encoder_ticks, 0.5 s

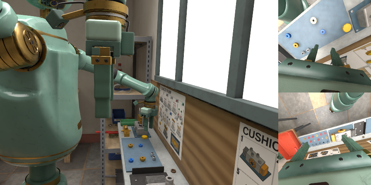R joints 17 137 -17 130 150 -77 40, 277 -401 414, 0 0 -100, 0 100 0, 110. L joints 66 47 -84 90 99 -92 30, 466 277 119, -1 1 -100, 66 75 0, 41. Torso joints 435. Base. Camera 299 -715 480, 11 98 -16, 99 -10 3
2244,3602,1855,3527,3754,1177,2498,110,2804,2583,1089,3072,3175,1004,2391,41,435,0,0,2048

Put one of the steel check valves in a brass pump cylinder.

2244,3602,1854,3528,3755,1178,2498,110,2758,2395,1064,2953,3090,1047,2458,41,435,0,0,2048
